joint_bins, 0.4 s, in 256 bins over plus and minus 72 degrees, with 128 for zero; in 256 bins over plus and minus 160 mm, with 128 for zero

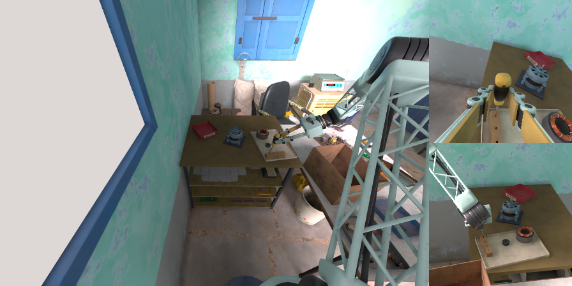R joints 31 58 81 48 76 28, 843 -208 195, 9 79 -60, 99 -2 13, 32. Torso joints 199. Base. Camera 64 211 837, 75 1 -66, 1 -100 0

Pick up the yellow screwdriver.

128 129 127 128 128 128 32 128 128 128 128
